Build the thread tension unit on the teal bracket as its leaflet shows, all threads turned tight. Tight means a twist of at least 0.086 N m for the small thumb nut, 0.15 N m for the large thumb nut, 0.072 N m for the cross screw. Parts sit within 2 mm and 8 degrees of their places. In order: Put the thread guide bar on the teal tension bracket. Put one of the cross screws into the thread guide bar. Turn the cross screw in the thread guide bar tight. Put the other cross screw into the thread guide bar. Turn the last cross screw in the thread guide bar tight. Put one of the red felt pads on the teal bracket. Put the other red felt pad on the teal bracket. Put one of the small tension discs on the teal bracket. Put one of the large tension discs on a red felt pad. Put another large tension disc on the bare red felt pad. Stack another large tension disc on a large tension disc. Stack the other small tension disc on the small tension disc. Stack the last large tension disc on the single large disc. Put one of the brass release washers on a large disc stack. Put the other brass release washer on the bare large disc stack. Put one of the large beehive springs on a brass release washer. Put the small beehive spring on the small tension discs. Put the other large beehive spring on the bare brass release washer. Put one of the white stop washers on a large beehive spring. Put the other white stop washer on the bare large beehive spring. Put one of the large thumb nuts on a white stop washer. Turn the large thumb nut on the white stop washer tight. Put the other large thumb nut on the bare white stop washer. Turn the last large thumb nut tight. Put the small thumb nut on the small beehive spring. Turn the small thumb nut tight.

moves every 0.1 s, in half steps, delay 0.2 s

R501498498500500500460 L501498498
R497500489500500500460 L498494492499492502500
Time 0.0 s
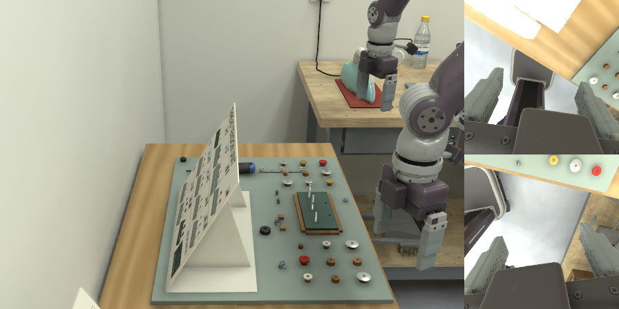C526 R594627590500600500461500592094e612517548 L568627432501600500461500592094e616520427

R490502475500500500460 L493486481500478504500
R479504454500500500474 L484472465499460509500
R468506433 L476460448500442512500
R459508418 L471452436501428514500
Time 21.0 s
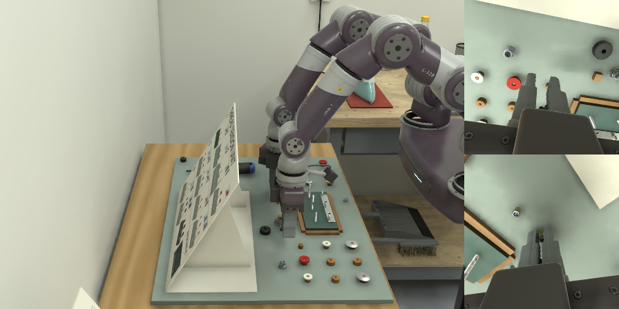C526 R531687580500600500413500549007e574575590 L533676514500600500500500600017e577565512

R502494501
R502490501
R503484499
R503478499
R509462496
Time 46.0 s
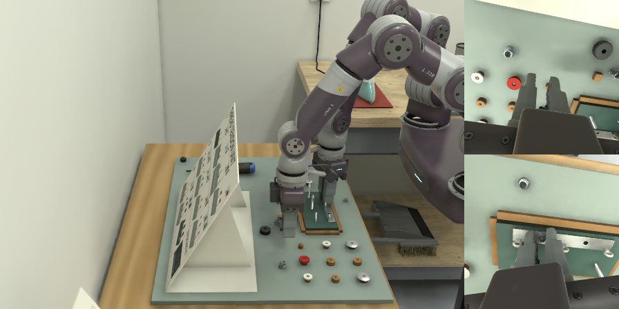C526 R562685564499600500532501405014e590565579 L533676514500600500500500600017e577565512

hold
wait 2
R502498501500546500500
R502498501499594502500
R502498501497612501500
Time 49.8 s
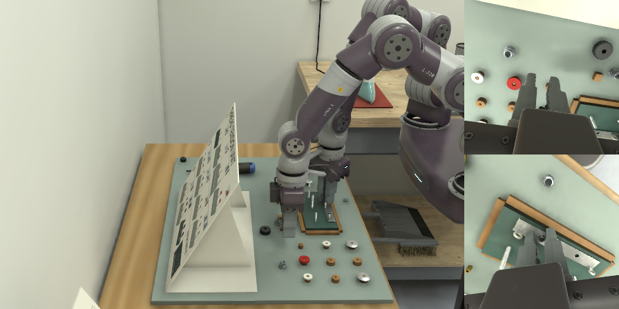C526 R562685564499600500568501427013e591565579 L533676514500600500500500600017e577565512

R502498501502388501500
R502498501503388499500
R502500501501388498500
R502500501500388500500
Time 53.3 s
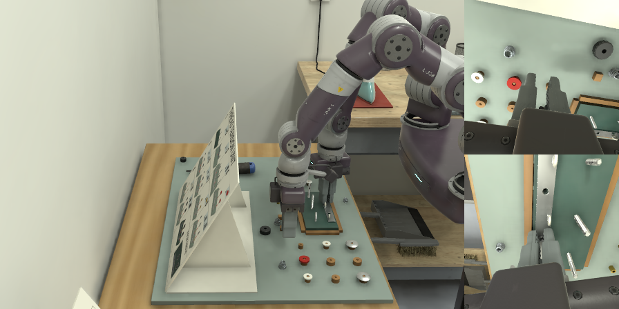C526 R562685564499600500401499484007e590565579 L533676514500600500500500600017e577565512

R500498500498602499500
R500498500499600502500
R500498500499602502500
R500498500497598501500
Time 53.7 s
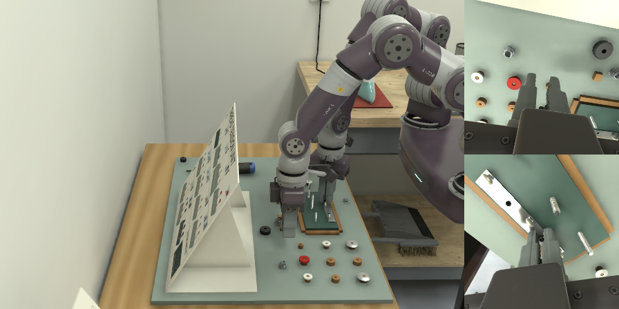C526 R562685564500600500417500556007e590565579 L533676514500600500500500600017e577565512

R500498500497582501500
R500498500499564502500
R500498500500556500500
R500498500500554500500
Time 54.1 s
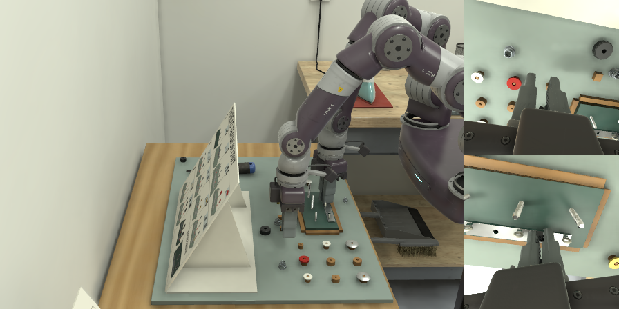C526 R562685564499600500473500596007e591565579 L533676514500600500500500600017e577565512

R500498500499554502500
R500498500499554502500
R500498500499554502500
R500498500499554502500
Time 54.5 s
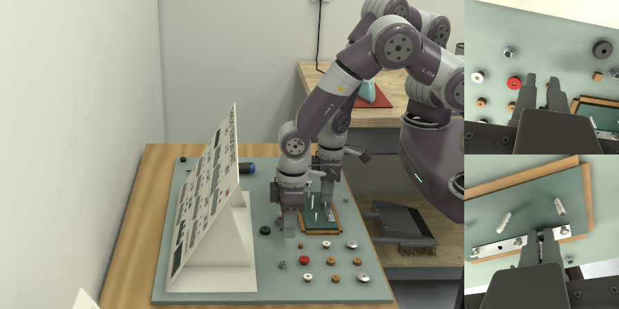C526 R562685564499600501513500599007e591565579 L533676514500600500500500600017e577565512

R502498501499554502500
R502498501497552501500
R502498501498538499500
R502498501500524500500
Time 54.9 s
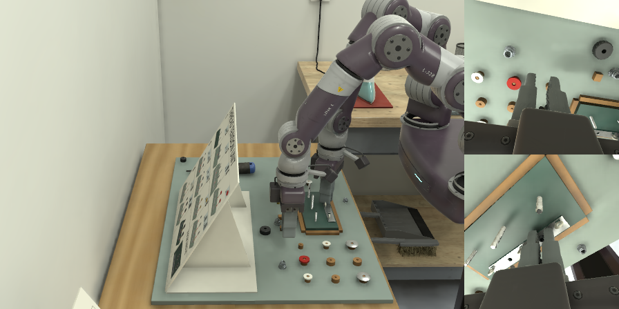C526 R562685564499600500551500586007e591565579 L533676514500600500500500600017e577565512

R502498501500520500500
R502498501500518500500
R502498501500518500500
R502498501500520500500
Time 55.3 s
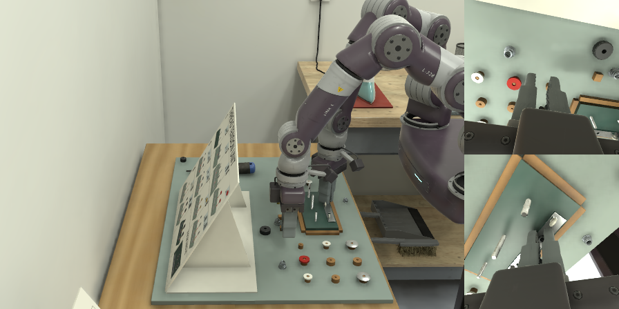C526 R562685564499600500569501572007e591565579 L533676514500600500500500600017e577565512

R502498501499532502500
R502498501499546502500
R502498501500554500500
R502498501500552500500
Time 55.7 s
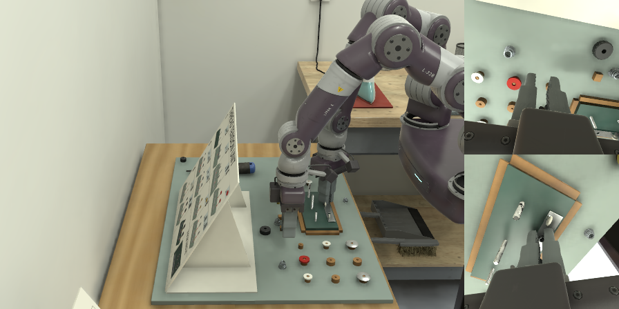C526 R562685564499600500584501555008e591565579 L533676514500600500500500600017e577565512

R502498501500538500500
R503498499500524500500
R503498499500518500500
R502498501499518502500
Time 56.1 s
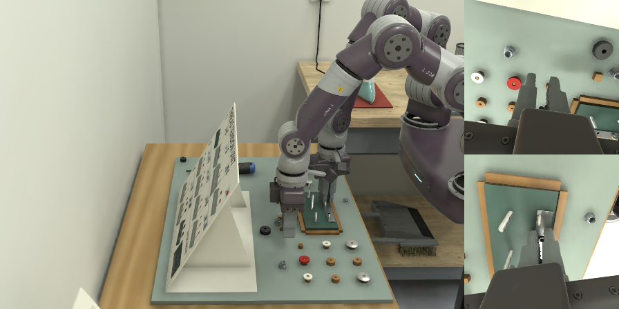C526 R562685564499600500596501527007e591565579 L533676514500600500500500600017e577565512

R502498501499518502500
R502498501500518500500
R502498501500518500500
R502498501500520500500
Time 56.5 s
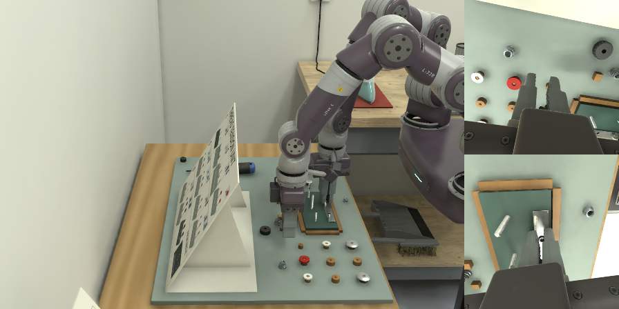C526 R562685564499600500599501512008e591565579 L533676514500600500500500600017e577565512

R502498501500496500500
hold
hold
hold
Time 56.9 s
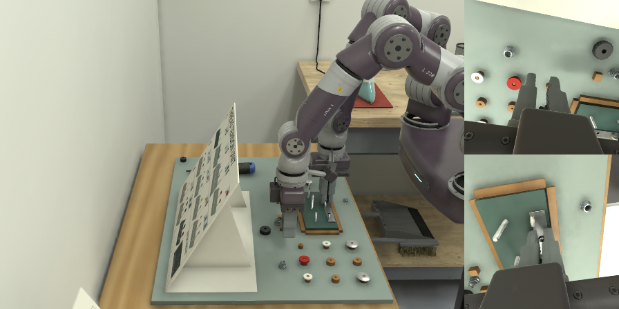C526 R562685564499600500600501506007e591565579 L533676514500600500500500600017e577565512

hold
R501498498500526500500
R501498498500552500500
R501500498499562502500
R500500500499562502500
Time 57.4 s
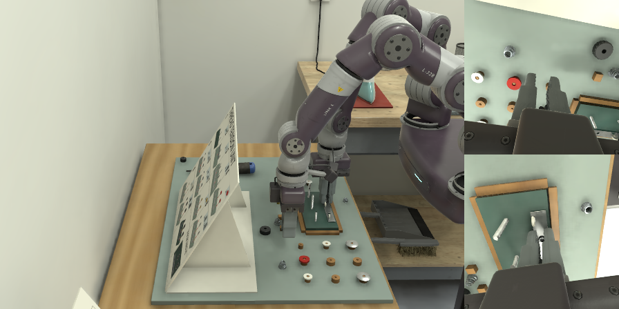C526 R562685564499600501600501502008e591565579 L533676514500600500500500600017e577565512

R502500501499562502500
R502500501499560502500
R502500501500536500500
R502500501500512500500
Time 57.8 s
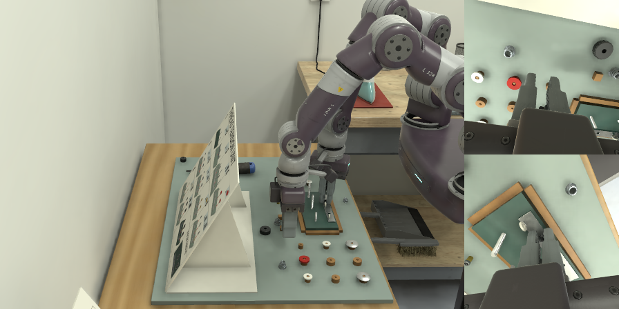C526 R562685564499600501590501457007e591566579 L533676514500600500500500600017e577565512

R502500501500502500500
hold
R502500501500500500510
R502500501500500500506
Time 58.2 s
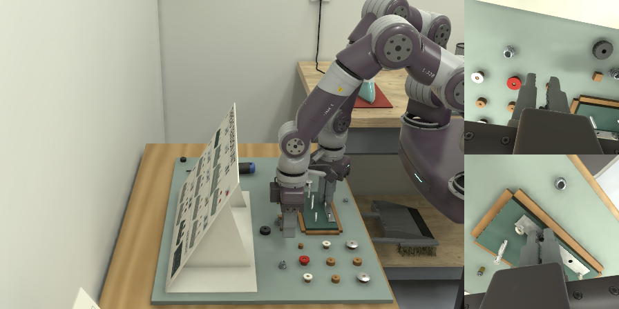C526 R562685564499600501582501443007e591566579 L533676514500600500500500600017e577565512

hold
hold
hold
hold
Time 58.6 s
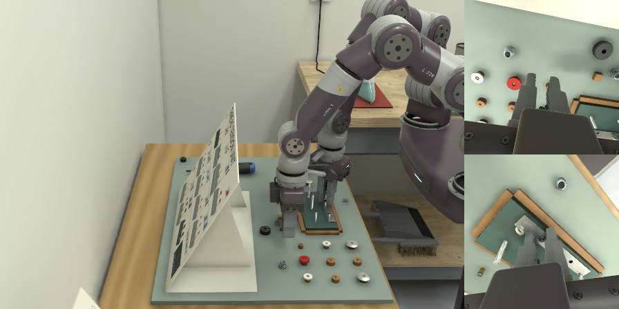C526 R562685564499600501582501443013e591566579 L533676514500600500500500600017e577565512

R502492501
R502484501500498500518
R504474509500492500500
R504472524500482500500 L502498504
R507480549500454500500 L502498515
R512490576503426499500 L501500533
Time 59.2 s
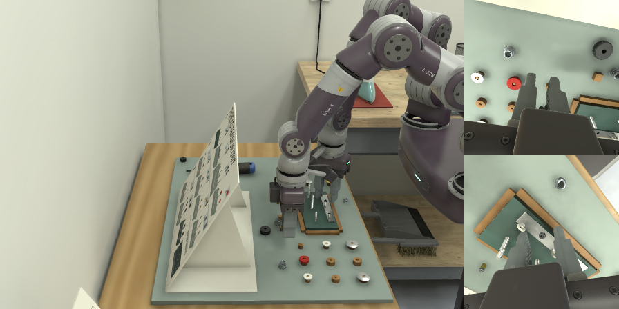C526 R562682564499600500583501445031e592564580 L533676514500600500500500600017e577565512

R512498587503410499500 L500502557
R511502589501406498500 L501504575
R513502590501406498500 L501506587
R515502591502406501500 L501506594
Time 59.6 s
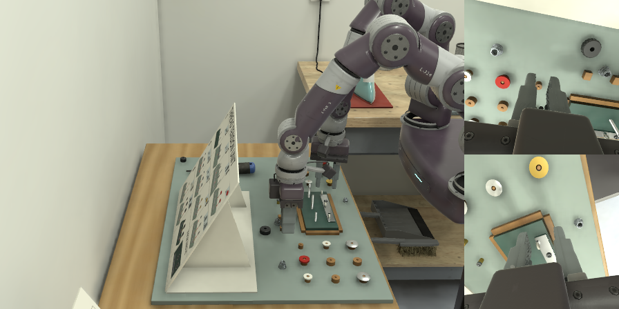C526 R564680577499600500599501489031e594560589 L533676520500600500500500600017e577565516

R513500593502406501500 L500506599
R515500591503406499500 L500506599
R513502590503406499500 L499506598
R511502589503408499500 L500506596
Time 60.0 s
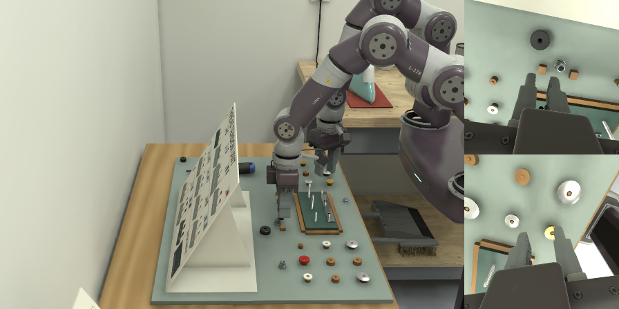C526 R566680597499600499583501555031e594558600 L533678540500600499500501600017e577568527

R512500584503414499500 L501506590
R513500574503422499500 L501504578
R510500556503442502500 L500502557
R507500535503462502500 L501502536
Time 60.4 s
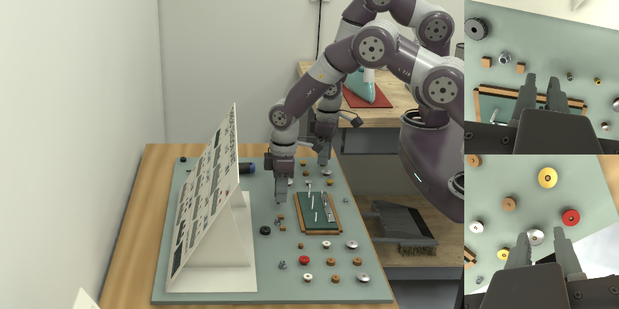C526 R569681615500600499531501595031e595558611 L532680560500600499500501600017e577573538

R504498517503482499500 L501500517
hold
L501498498502500501500
L501498498
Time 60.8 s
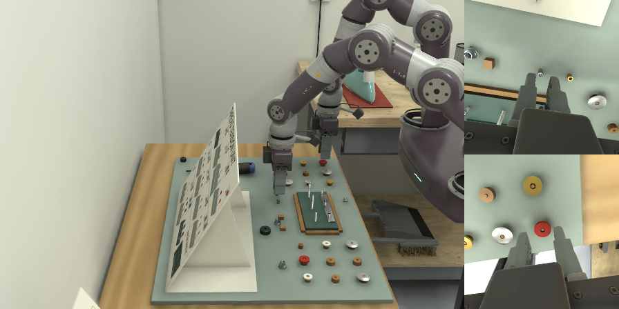C526 R570681624500600499500501600031e596559616 L532680569500600499500501600017e577576543

hold
hold
hold
R500498496 L501496498
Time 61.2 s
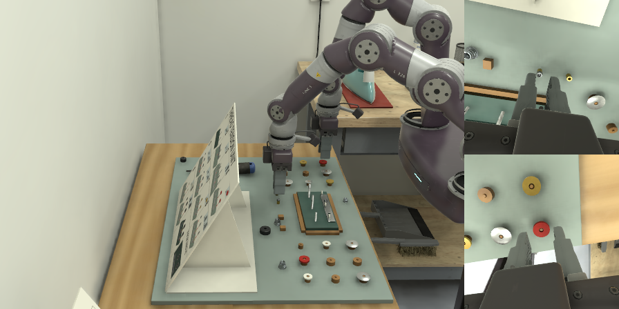C526 R570681624500600500500500600031e595559616 L532680569500600500500500600017e577576543

hold
hold
hold
L502514497
L503528495
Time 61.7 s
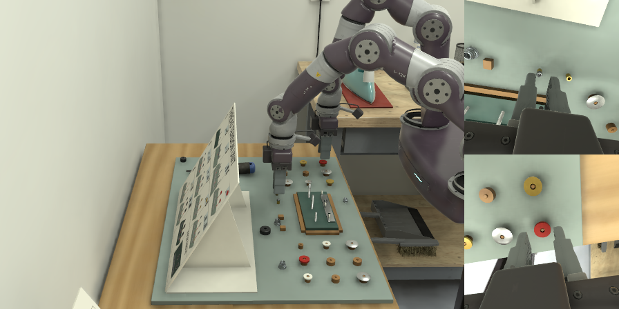C526 R570681623500600500500500600031e595559616 L532680569500600500500500600017e577576543

L503530495
L503522495
L502512497
hold
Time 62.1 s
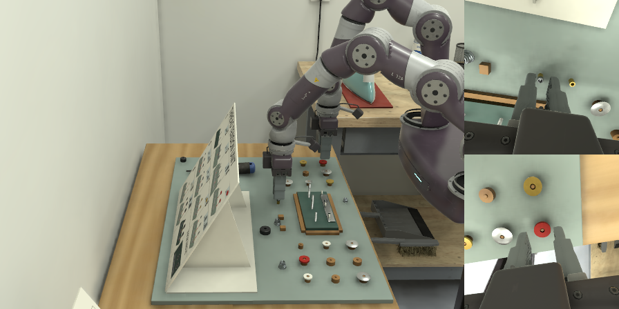C526 R570681623500600500501500600031e595559616 L532685569500600500500500600017e575579544

hold
L504498498500500500483
hold
hold
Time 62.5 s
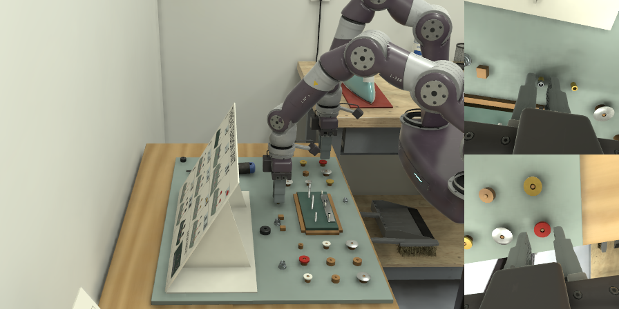C526 R570681623500600500501500600031e595559616 L532686568500600500500500600017e575580544

hold
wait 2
L501494498
L501490498
L501484498
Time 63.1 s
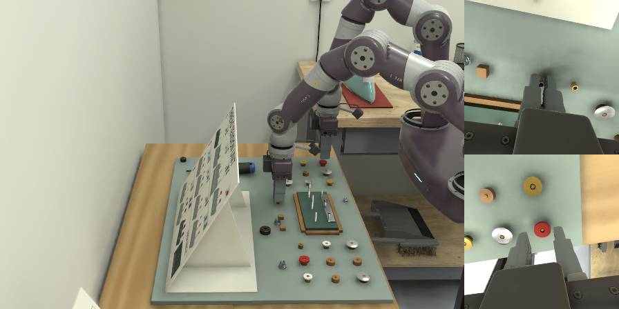C526 R570681623500600500501500600031e595559616 L532686568500600500500500600008e575579544

L504478498
L510462495
L516450489500492500500
L524458484500458500500
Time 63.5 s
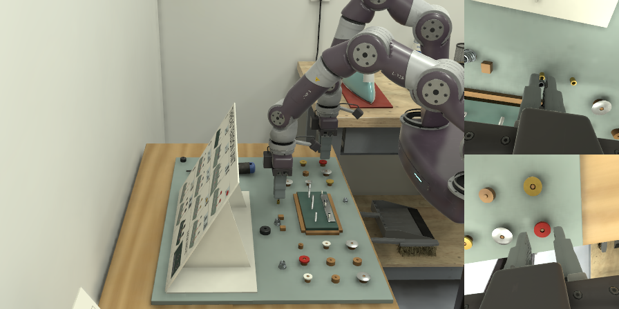C526 R570681623500600500501500600031e595559616 L533683568500600500500500600008e576578543

L528476482501422498500
L535484477501404498500
L543484472500398500500
L547484470502398501500
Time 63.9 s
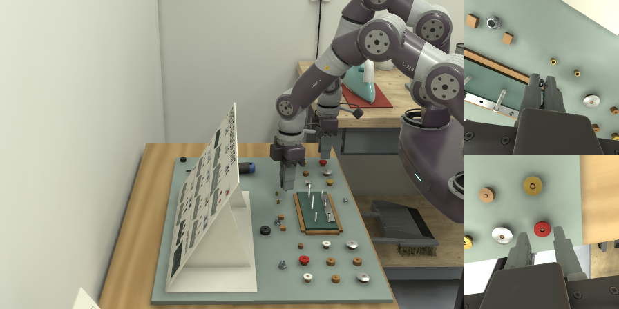C526 R570681623500600500501500600031e595559616 L538675565500600500462500592008e580570541

L548484471502398501500
L548484468501398498500
L548484468501398498500
L547486470500396500500
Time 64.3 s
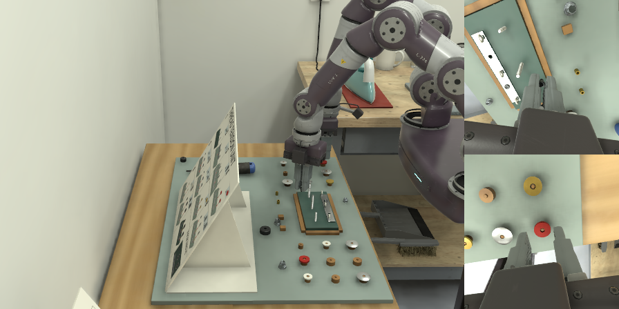C526 R570681623500600500501500600031e595559616 L547672559499600500409499541008e586563537

L545486473500396500500
L538492476501398498500
L531500479501402498500
L530518481500426500500
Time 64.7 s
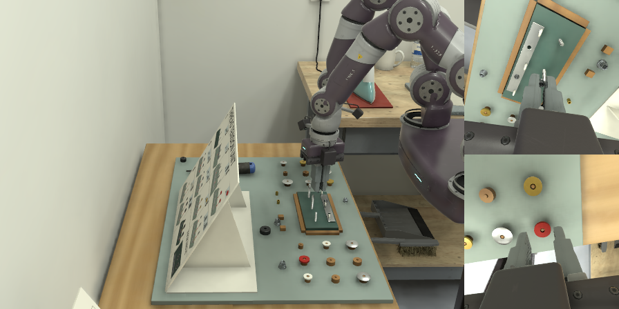C526 R570681623500600500501500600031e595559616 L557670553499600500406499466008e593557533

L533536480500454500500
L524540487500480500500
L511534493500494500500
L504520498
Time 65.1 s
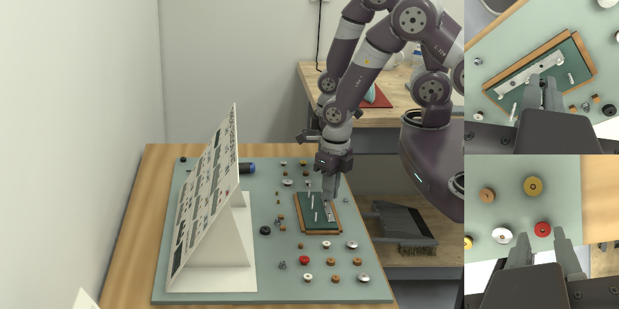C526 R570681623500600500501500600031e595559616 L563675549500600500432500426008e594557532

hold
hold
hold
L501508498
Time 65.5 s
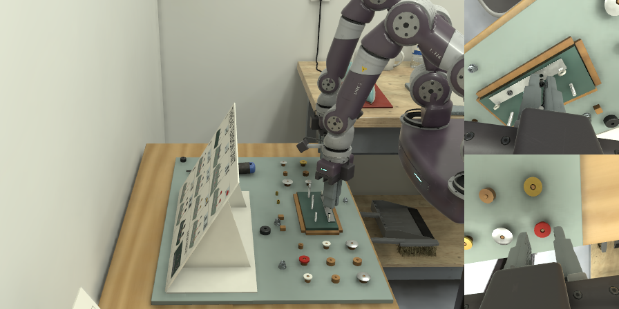C526 R570681623500600500501500600031e595559616 L563679549500600500433500426008e592559533

L500518500
L500518500
L500512500
L503512499
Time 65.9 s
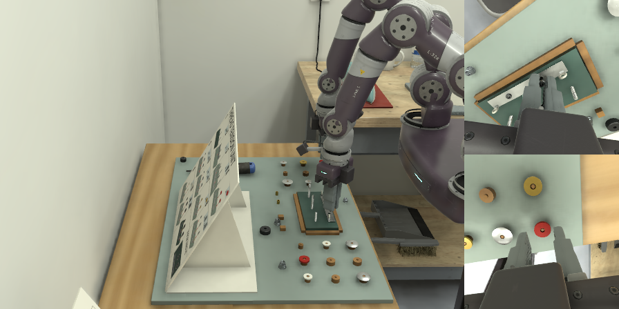C526 R570681623500600500501500600031e595559616 L563681549500600500433500426008e590561534

L503512499
hold
hold
L503502499500546500500
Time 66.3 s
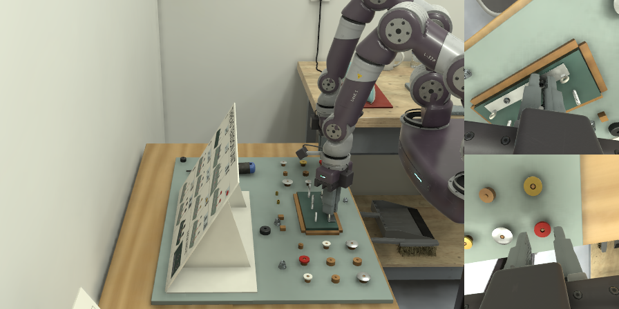C526 R570681623500600500501500600031e595559616 L563684549500600500433500426008e589563535

L503502499500592500500
L503502499500612500500
L503502499500614500500
L503502499500614500500
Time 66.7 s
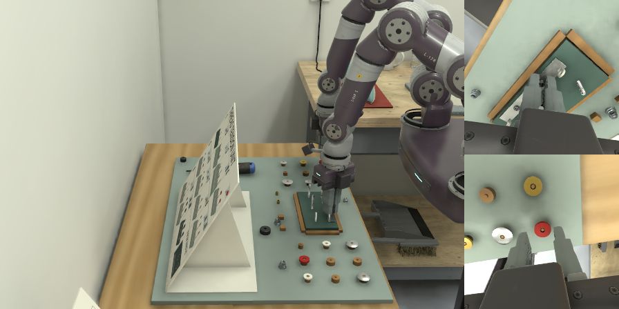C526 R570681623500600500501500600031e595559616 L563684549500600500408500460008e589563535

L501502498500612500500
Re501500498 L501500498497612501500e492498505
L501500498497614501500
L501500498500614500500
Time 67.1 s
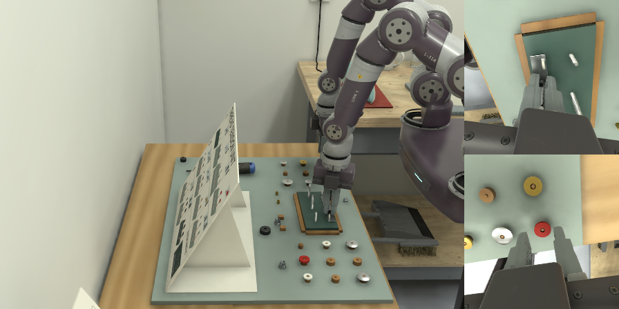C526 R570681623500600500501500600031e595559616 L563684549500600500409500541008e589563535

L501500498500612500500
L501500498497612501500
L501500498497614501500
L501500498498614499500
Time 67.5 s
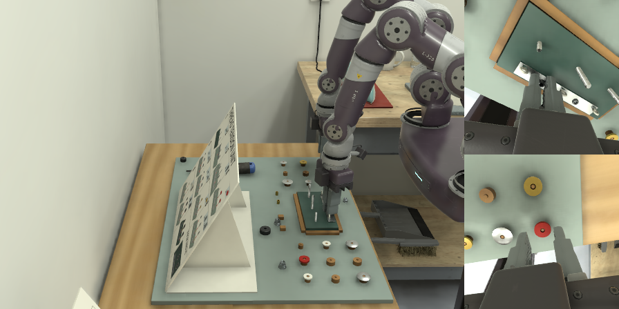C526 R570681623500600500501500600031e595559616 L563684549499600500469500595008e588562535

L501500498500614500500
L501500498500612500500
L503500499497612501500
L503500499497612501500
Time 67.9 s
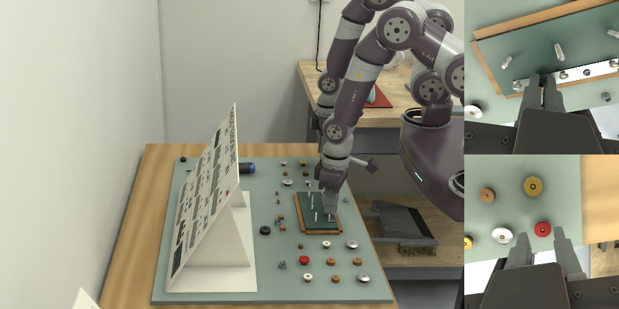C526 R570681623500600500501500600031e595559616 L563684549500600501551500586008e588563535

L503500499500614500500
L503500499500614500500
L503500499499612502500
L503500499497612501500
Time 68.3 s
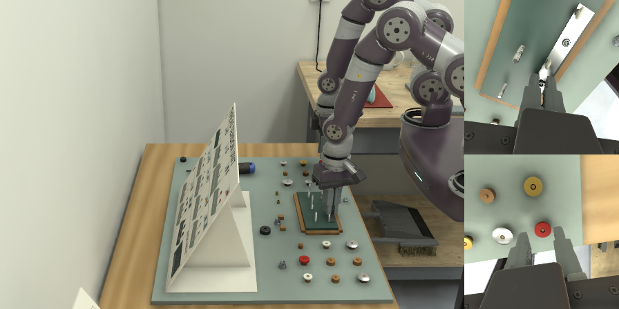C526 R570681623500600500501500600031e595559616 L563684549500600500598500520008e588563535

L503500499498612499500
L503500499500612500500
L503500499500612500500
L503500499500614500500
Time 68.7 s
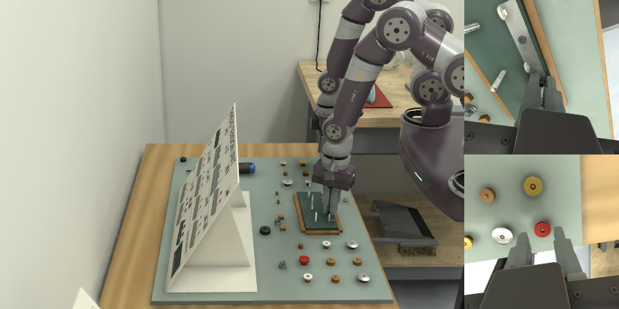C526 R570681623500600500501500600031e595559616 L563684549500600500581500441008e588563535

L503500499498614499500
L503500499499612502500
L503500499500604500510
L503500499500566500506
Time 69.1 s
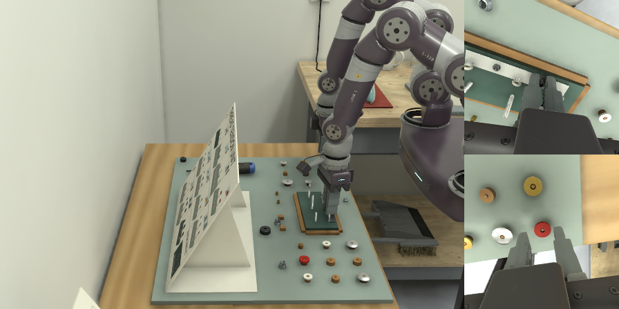C526 R570681623500600500501500600031e595559616 L563684549500600500510500401008e588563535

L503500499500524500500
hold
hold
hold
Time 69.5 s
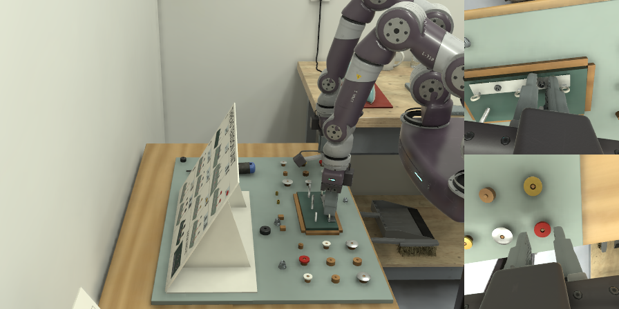C526 R570681623500600500501500600031e595559616 L563684549500600500471500404014e588563535

L501498498500454500500
L501498498500406500500
L503498499502388501500
L503500499502388501500
L503500499501388498500
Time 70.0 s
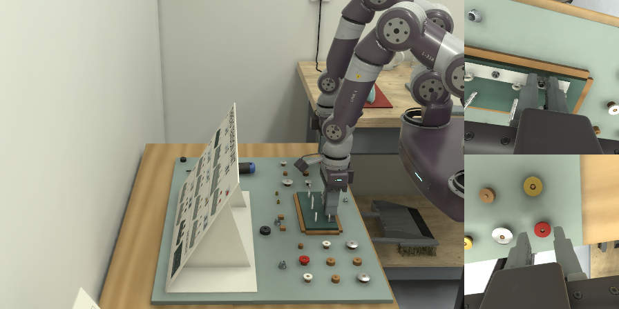C526 R570681623500600500501500600031e595559616 L563684549500600500514500401014e588563535

L501498498501388498500
L501498498500386500500
L501498498502386501500
L503498499502386501500
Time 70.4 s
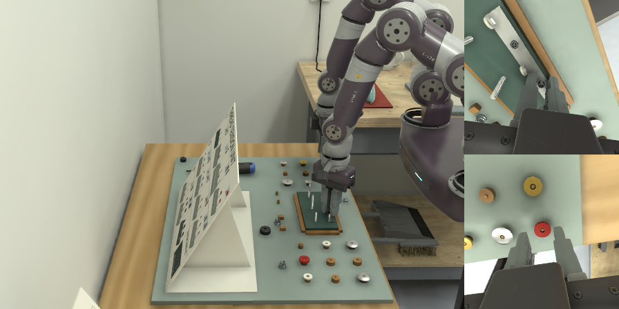C526 R570681623500600500501500600031e595559616 L563684549500600500583500444014e588563535

L503498499500388500500
L503500499500388500500
L501500498503386499500
L501498498503386499500
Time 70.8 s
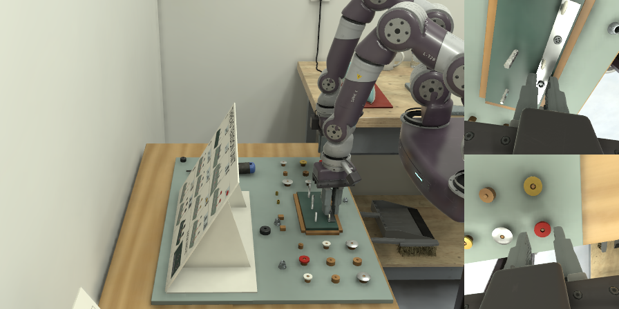C526 R570681623500600500501500600031e595559616 L563684549500600500597500524014e588563535

L501498498500388500500
L503498499500388500500
L503498499502388501500
L503498499502386501500
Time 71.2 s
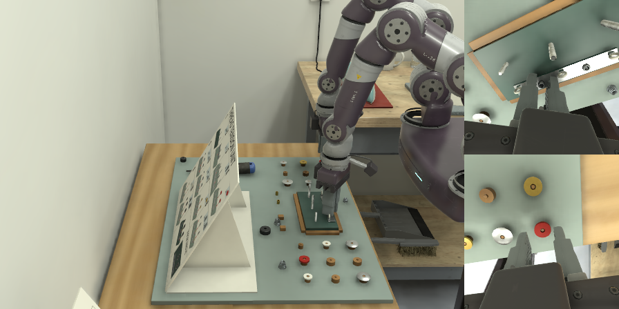C526 R570681623500600500501500600031e595559616 L563684549500600500547500588014e588563535

L501498498503388499500
L501498498503388499500
L501498498500388500500
L503500499500386500500
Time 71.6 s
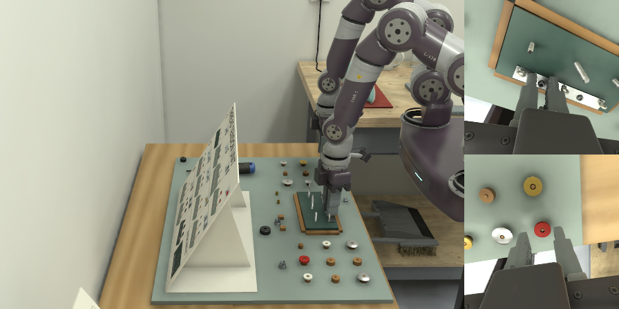C526 R570681623500600500501500600031e595559616 L563684549500600500466500594014e588563535

L503500499502386501500
L503498499502388501500
L503498499502388501500
L501498498502388501500
